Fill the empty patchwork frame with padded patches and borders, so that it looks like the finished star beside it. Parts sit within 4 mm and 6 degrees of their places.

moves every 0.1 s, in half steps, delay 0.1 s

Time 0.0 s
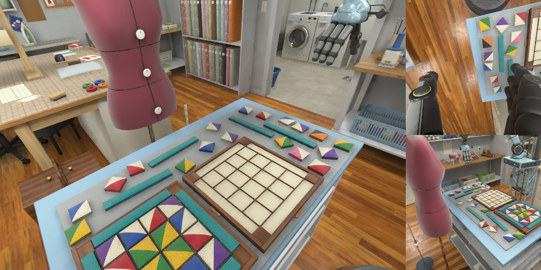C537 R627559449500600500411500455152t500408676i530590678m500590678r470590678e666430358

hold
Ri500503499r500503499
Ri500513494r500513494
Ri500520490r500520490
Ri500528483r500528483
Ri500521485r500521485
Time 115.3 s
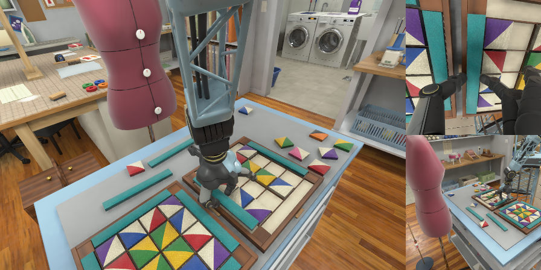C537 R505626342511599509575486565026t500474676i530611668m500524678r470610667e508461273

hold
hold
hold
R500502500t500501500m500498500
Rt500501500m500499500
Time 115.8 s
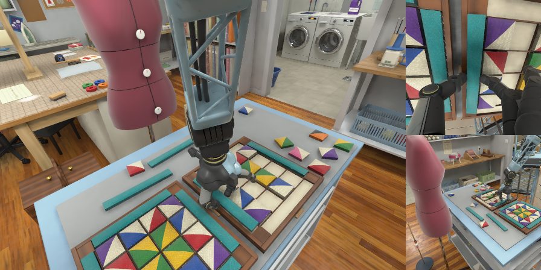C537 R505628342511599509575486565026t500474676i530611668m500524678r470610667e507461274

Rt500499500m500501500
hold
Rt500499500m500502500
R500496502t500498500
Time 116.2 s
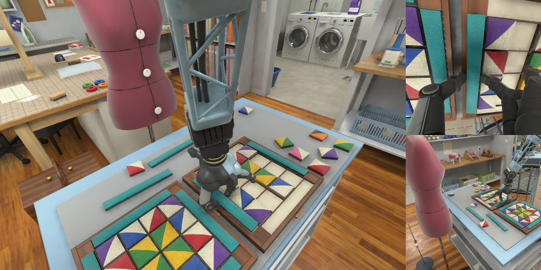C537 R505628342511599509575486565028t500473676i530611668m500525678r470610667e507462274

R500484500t500495500i500501499m500506500r500501499
R500472500t500492500i500507495m500509500r500508495
R496466501500498500500t500489500i500510492m500511500r500509494
R488466503500492500500t500489500i500510492m500511500r500509494
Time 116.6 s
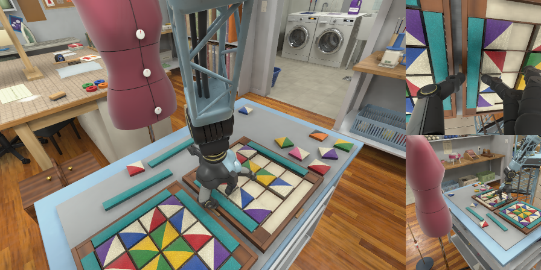C537 R505625342510599510575486565038t500469676i530613666m500530678r470612666e508459273

R473478506500482500500i500507494r500507494
R457490510499472502500i500505496r500506495
R444500513497464503500
R434500518497462503500e494508520
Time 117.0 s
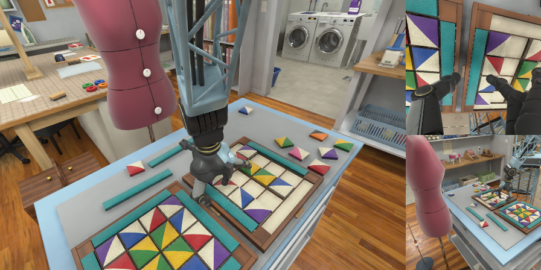C537 R500620343508599510566487574058t500459676i530623658m500540678r470622659e510456272

R432500516497462503500
R430500515497462503500
R432500516497460503500
R432500518496460501500
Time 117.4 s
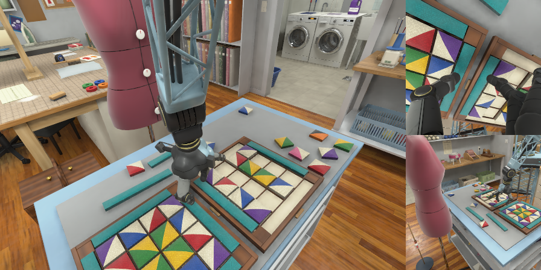C537 R485620347504599509543490590059t500458676i530625657m500540678r470624657e509458276

R430500517496462501500
R430500517497462503500
R430500517497462503500
R432498516496462501500
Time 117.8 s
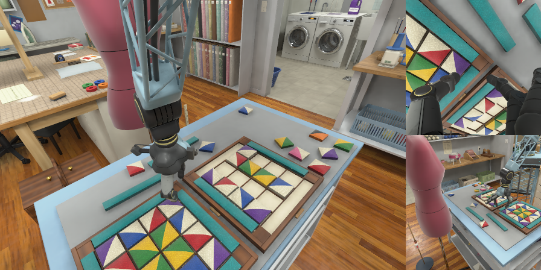C537 R470620350501600508515492599059t500458676i530625657m500541678r470624657e507461282

R430502517496460501500
R430504517496460501500e489530531
R430508519496462501500e487536532
R432512516496462501500e486540534
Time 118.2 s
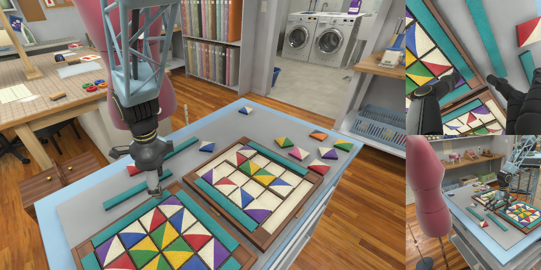C537 R455620354500600505486495599059t500458676i530625657m500541678r470624657e505467289

R432516516496462501500
R436518515496462499500
R444520513496464499500
R455520511498468500500
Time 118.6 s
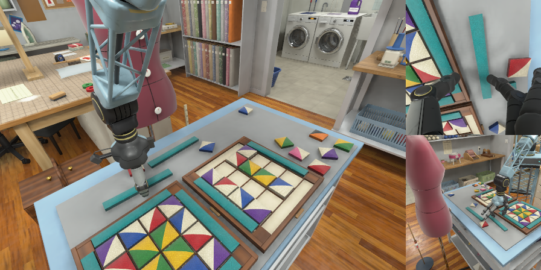C537 R441624358500600502458499591059t500458676i530625657m500541678r470624657e502477296

R471516509499478502500
R482512504499486502500
R490508502500492500500
R496504501500496500500
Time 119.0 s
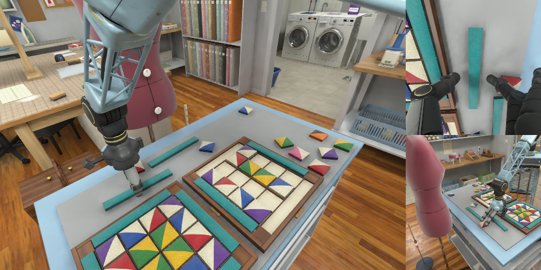C537 R434627359500600500443500582059t500458676i530625657m500541678r470624657e501483301

R498500500
hold
hold
hold
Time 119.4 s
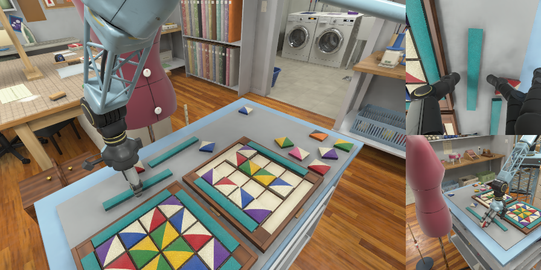C537 R433628360500600500441500581059t500458676i530625657m500541678r470624657e500484301

hold
R502506500t500502500m500498500
R502516500t500505500m500494500
R500522500t500509500m500491500
R500524500t500511500m500489500
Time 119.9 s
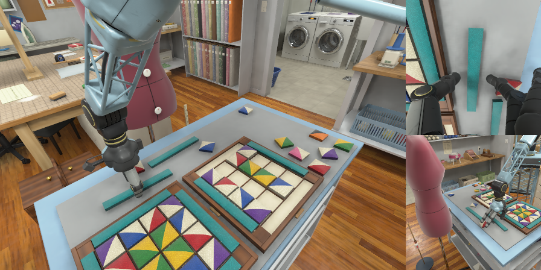C537 R434629360500600500441500581056t500459676i530625657m500539678r470624657e500485302

R502518500t500512500m500489500
R500510500t500512500m500489500
R500504500t500512500m500488500
Rt500503499i500499501m500496499r500499501
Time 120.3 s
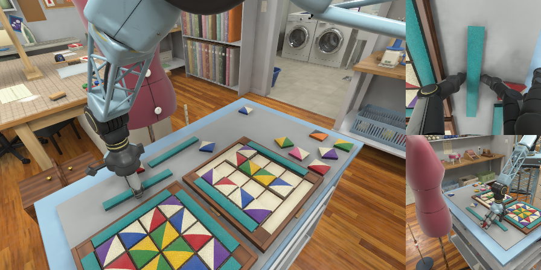C537 R433633360500600500441500581030t500472676i530625657m500526678r470624657e500488302

Rt500502499i500494505m500496498r500495505
R500500500i500493506r500493506
R500488500i500492506m500495498r500493506
R502474501i500493505
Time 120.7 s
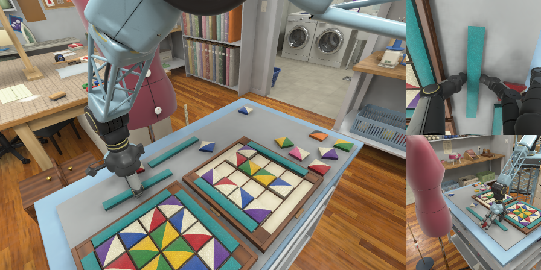C537 R433633360500600500441500581026t500474676i530620661m500524678r470621661e500488302

R509462504i500494505m500496499r500496503
R518460508
R539462517502500501500
R564468526505498503500t500502499i500500499r500497502e523440501
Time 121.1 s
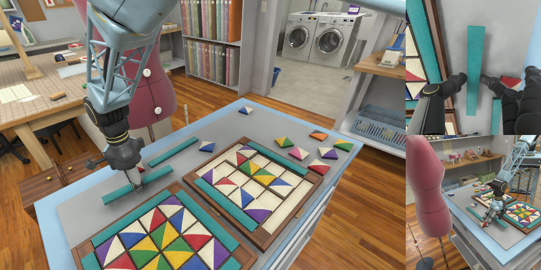C537 R435627360500600500441500581026t500474676i530613666m500524678r470615665e501482302

R584474533505496503500i500502498e529434511
R598480540505496503500i500501499e533436525
R603486543i500498501r500498501e537440534
R605492543502498501500e538448540
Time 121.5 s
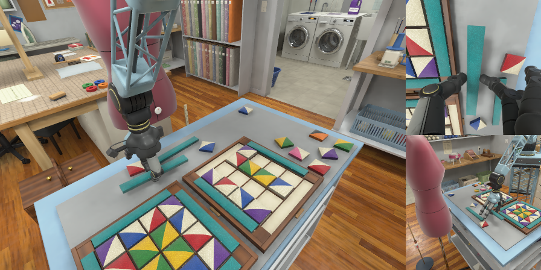C537 R452621367497600504439495579027t500474676i530614666m500524678r470613667e507468305

R603496543505496503500e540454546
R603500543505496503500
R603500543505498503500
R602500541505498503500
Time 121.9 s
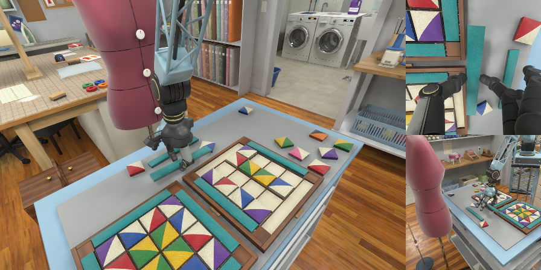C537 R474620376494600507438491578027t500474676i530610668m500524678r470611668e516458315

R602500539502498501500
R596500541502496501500
R583504536503496503500
R568510527503498503500
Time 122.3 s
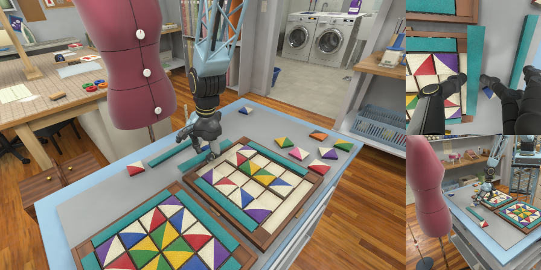C537 R495620385492599509436488576027t500474676i530610668m500524678r470611667e528450329

R545512518502500501500
R526512512
R512508505
R507504502502500500500
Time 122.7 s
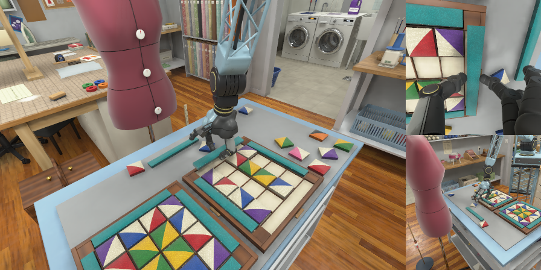C537 R506622389490599511436485575027t500474676i530610668m500524678r470611667e536449339

hold
hold
hold
hold
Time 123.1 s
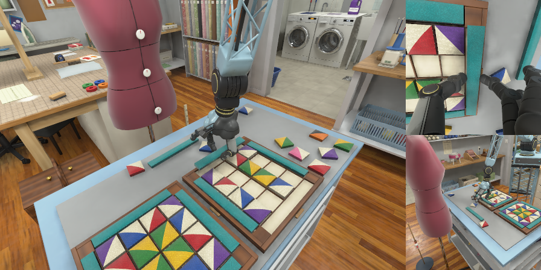C537 R506623389490599512436485575027t500474676i530610668m500524678r470611667e537449340

hold
R501500498501498498500
R499502496504498493500
R499510496
R498518499
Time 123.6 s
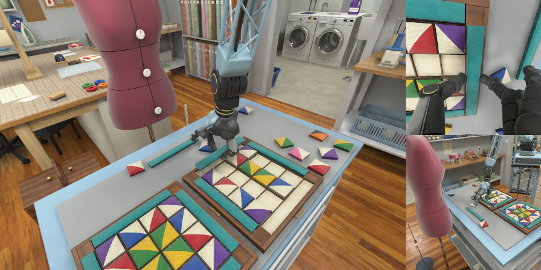C537 R507623389492599513435485574027t500474676i530610668m500524678r470611667e534450337

R502524501
R500524500
R497518497
R500512500
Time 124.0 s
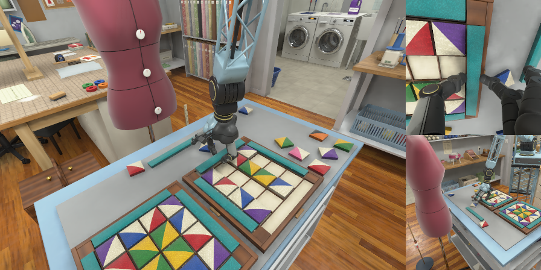C537 R507628389493599514435485574027t500474676i530610668m500524678r470611667e532453338

hold
hold
R500502500
hold
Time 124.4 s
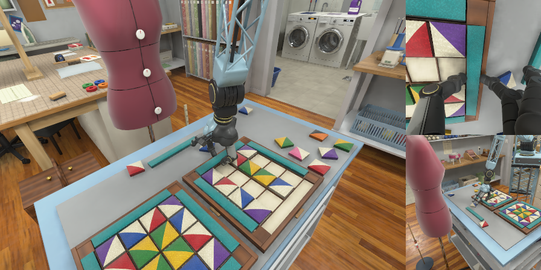C537 R506629389493599514434485574027t500474676i530610668m500524678r470611667e531454339

hold
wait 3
R500498502502502500500
hold
R500500502
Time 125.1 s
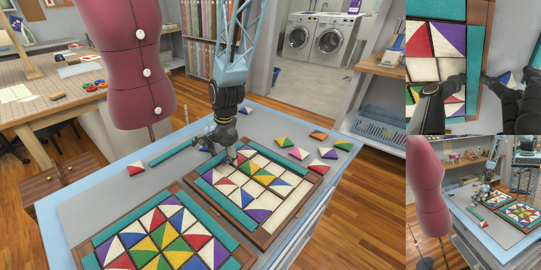C537 R507629389493599514435485574027t500474676i530610668m500524678r470611667e531454338

R500502502500500498500
hold
hold
hold
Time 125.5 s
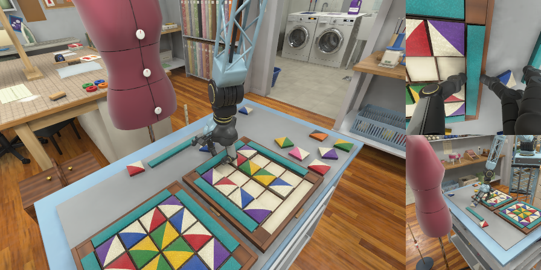C537 R507629389494599514435485575026t500474676i530610668m500523678r470611667e530455337

R500502498t500501500m500498500
Rt500499500m500499500
R500504498m500501500
Rt500499500
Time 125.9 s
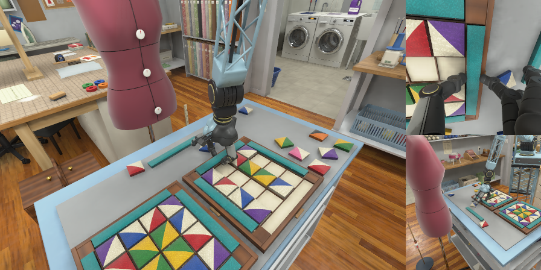C537 R507629389494599514435485575027t500473676i530610668m500524678r470611667e530455337

R500502500t500498500m500502500
R500498500m500502500
R500488500t500493500i500501499m500506500r500501499
R500474500t500490500i500507495m500509500r500507495
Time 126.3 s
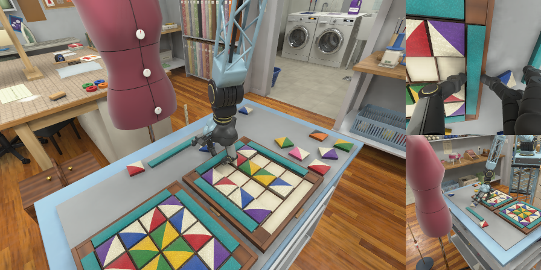C537 R507629389494599514435485575030t500473676i530610668m500525678r470611667e530455337

R497464505500496500500t500489500i500510493m500511500r500510493
R495462512498492499500t500489500i500509493m500511500r500510493
R490470527495482497500t500488500i500507494m500511500r500507494
R483484539493474498500t500488500i500505496m500511500
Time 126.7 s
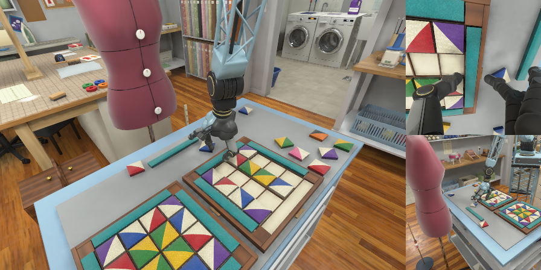C537 R506623390494599514433486573052t500462676i530619661m500537678r470620661e532450335

R477502551493468496500t500488500m500512500r500502498e504526534
R475512559492464494500t500490500m500510500r500503497e499540539
R473516560492462494500t500493500r500503497e498546544
R473516558493464496500r500505496e500548545
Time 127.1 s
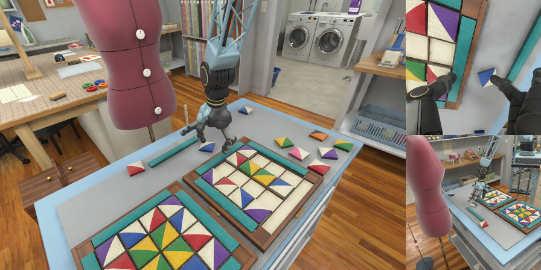C537 R502622400495600507418492556078t500449676i530624657m500550678r470620661e533455341

R478518553493468496500r500503497e499546539
R481520542495470495500
R488518528497478497500r500505496
R492514516498486499500r500505496
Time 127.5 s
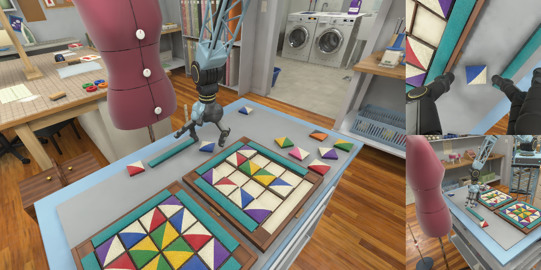C537 R497626411499600501406499534084t500445676i530624657m500553678r470619662e532465349

R496506507500492498500
R499504502r500503497
hold
hold
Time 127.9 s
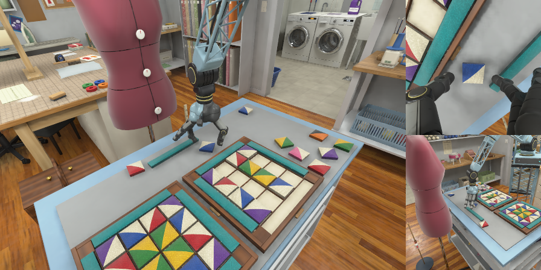C537 R496628413501600500404501527084t500445676i530624657m500553678r470624658e532468351

hold
hold
hold
R500506498t500504500m500496500
R500514498500498502500t500507500m500493500
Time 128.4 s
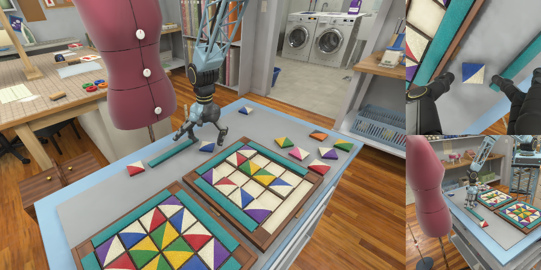C537 R496628414500600500404500527084t500445676i530624657m500553678r470625657e532468351

R500520498t500510500m500490500
R500522502t500512500m500489500
R500518502t500512500m500488500
R500512500t500512500m500488500
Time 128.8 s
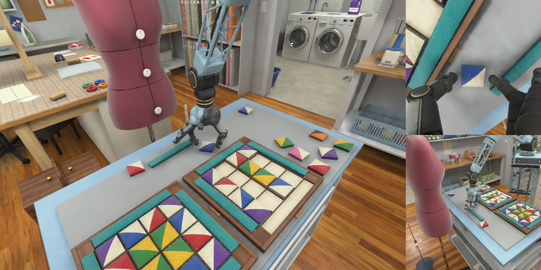C537 R496632413500600500404500526066t500454676i530624657m500543678r470625657e532471352

Rt500512500m500488500
Rt500501500m500499500
Rt500501499i500496503m500496499r500496504
R500500500i500493506r500493506
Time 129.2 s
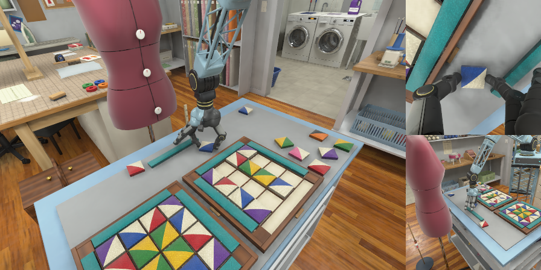C537 R496633413500600500404500526052t500461677i530624657m500536679r470625657e531472353

R500490500t500502499i500492506r500493506
R501476498500502500500i500493506
R504464493500504500500t500504500i500493505m500495499r500495503
R508458484500508502500
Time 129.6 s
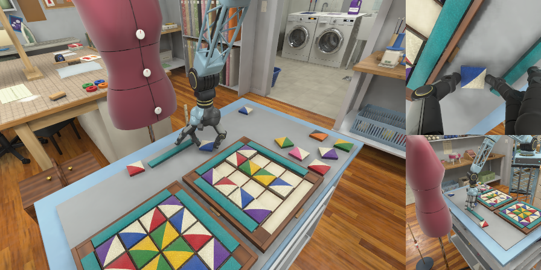C537 R496631413500600500404500527052t500460676i530616664m500536678r470618663e532470352

R516460463501518504500r500496503
R525466443501526506500r500496503
R535476424504532507500
R539482413504536507500
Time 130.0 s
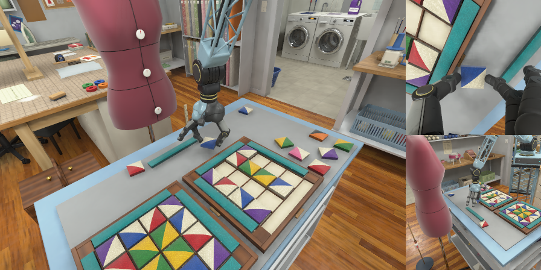C537 R499623406497600501408497538052t500461676i530611667m500536678r470613666e535459347

R542488410504538507500
R539494413504536507500
R535504424504534507500
R529512440503530505500
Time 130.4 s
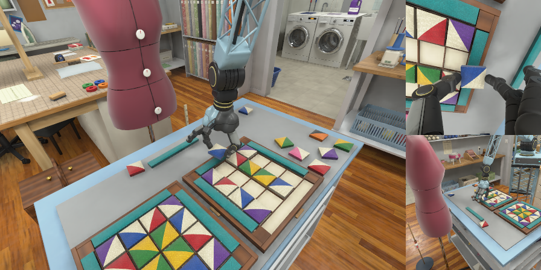C537 R507620388491599507422489561052t500461676i530611667m500536678r470611668e539447340

R519514458503522503500
R510512475502514501500
R505508488
R501506496500502500500
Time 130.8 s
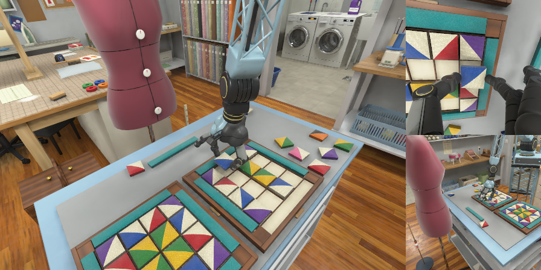C537 R511622378490599511434485574052t500461676i530611667m500536678r470611668e540445339

hold
hold
hold
hold
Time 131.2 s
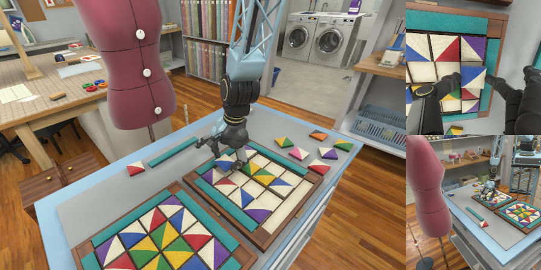C537 R511623377490599511435485574052t500461676i530611667m500536678r470611668e540445339

hold
R500508500500500498500
R502516500497500497500
R500520500
R499518502
R500516500
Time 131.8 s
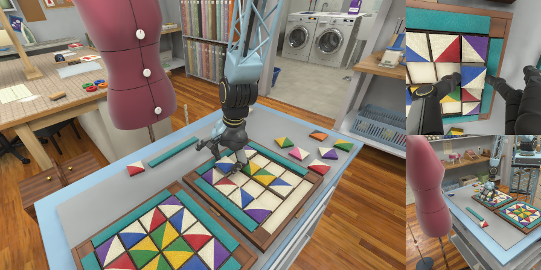C537 R512626377491599510435487575052t500461676i530611667m500536678r470611668e538448339

R500510500
R500504500
hold
hold
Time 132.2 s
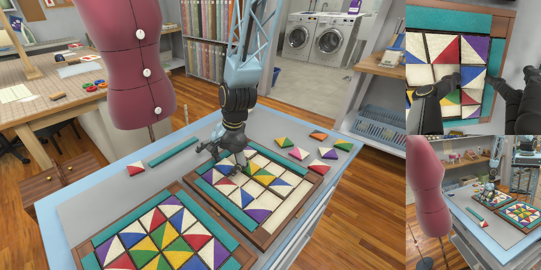C537 R511628377491599510435486574052t500461676i530611667m500535678r470611668e537449341

R500502500t500502500m500498500
Rt500501500m500500501
R500504500t500499500m500501500
hold
R500502500t500499500m500502500
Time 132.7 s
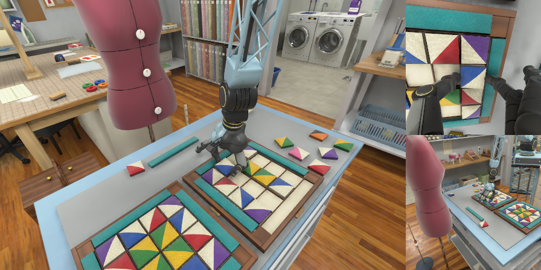C537 R512628377491599511435486574053t500459677i530611667m500536678r470611668e538450341

R500498500t500499500m500503500
R500486500t500495500i500501499m500507501r500501499
R500474502t500492499i500507495m500511500r500507495
R504464507t500490499i500510493m500511500r500511492
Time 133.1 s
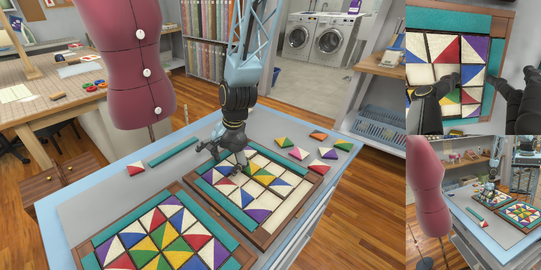C537 R511627377491599510435486574060t500457676i530612667m500540678r470611667e538449341

R506462517t500489500i500510492m500511500r500511492
R511474538498498499500t500492500i500506495r500507494
R518488559i500504497r500504497
R527498580497498497500e511514530
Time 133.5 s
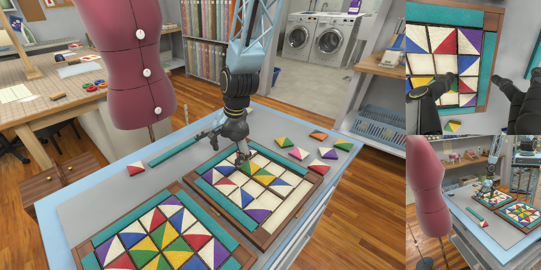C537 R514620383492599510434487574083t500446676i530623659m500552678r470622659e540444338

R530500592498496499500i500501499r500503497e513520538
R531500595498496499500e518522543
R533500597498496499500i500502498
R533500597i500503497
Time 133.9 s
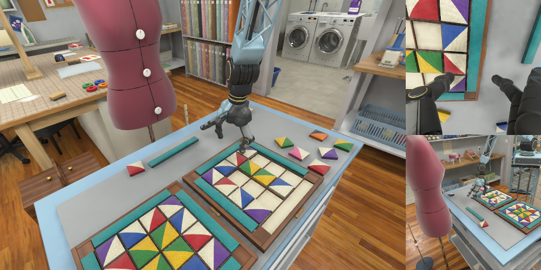C537 R520620402493599507432490573085t500445676i530622659m500553678r470624657e543448346

R531498595500498498500
R533500595499496496500
R533500597
R531500597498496499500i500504496
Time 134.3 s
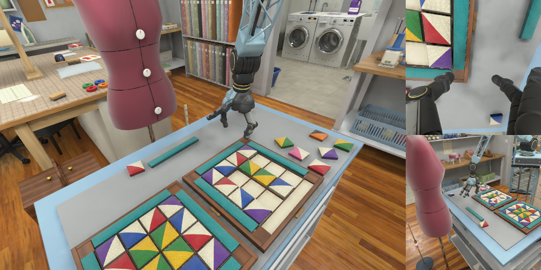C537 R527620422495600506430492571085t500445676i530622659m500553678r470625657e548454355

R531500597
R533500595500498498500
R533500595500496498500
R531502595498496499500e516550541
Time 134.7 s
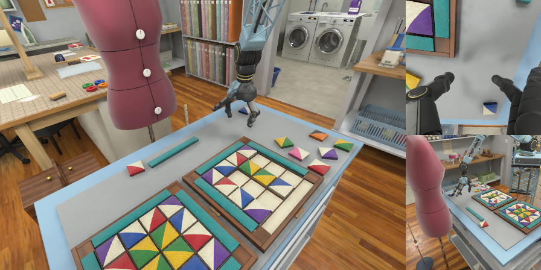C537 R534620443496600503428495570085t500445676i530622659m500553678r470625657e553462365

R531504597498496499500e517556543
R531508595500496498500e523560546
R533512595500498498500
R532516593500498498500
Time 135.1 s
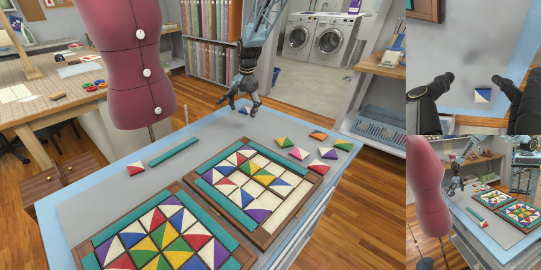C537 R541621463498600501426498567085t500445676i530622659m500553678r470625657e557474375

R528518590500496498500
R525520578
R521520563500498500500
R514516542
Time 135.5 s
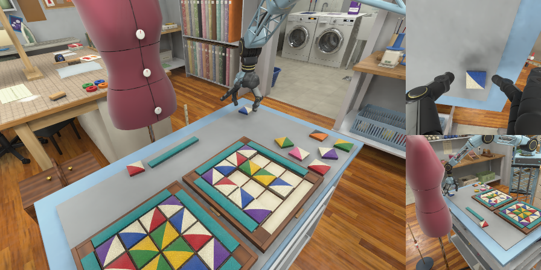C537 R547625481499600500425500566085t500445676i530622659m500553678r470625657e563491385

R508512525502498500500
R505506511
R503504503
hold
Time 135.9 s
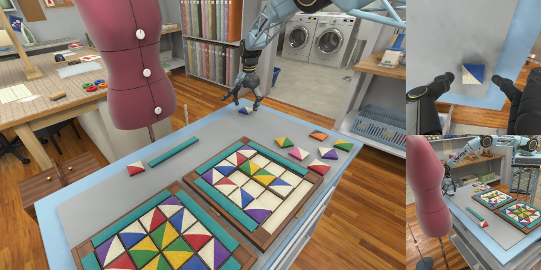C537 R549628486500600500424500565085t500445676i530622659m500553678r470625657e566499388

R500500500
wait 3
R500506500500500498500t500503500i500503498m500497500
R500514500t500507500m500493500
R500522500t500510500m500490500
